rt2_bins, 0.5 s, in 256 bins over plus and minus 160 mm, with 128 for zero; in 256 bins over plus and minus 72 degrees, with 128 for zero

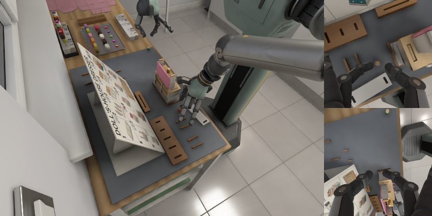R 459 -197 1010, 3 6 -100, -99 14 -3, 19, tips 0 -19 145, 23 103 129, 0 17 147, -23 103 129. L 449 123 872, 36 -18 -92, -45 -89 1, 22, tips 0 23 144, 23 -99 133, 0 -16 145, -23 -102 129. Base. Camera 761 483 1471, -30 -50 -81, -89 46 5

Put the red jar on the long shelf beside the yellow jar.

0 129 82 124 124 132 141 217 128 128 128 128 128 128 128 128 128 128 128 128 129 126 123 128 127 126 200 128 127 128 128 128 128 128 128 128 128 128 128 128 128 128
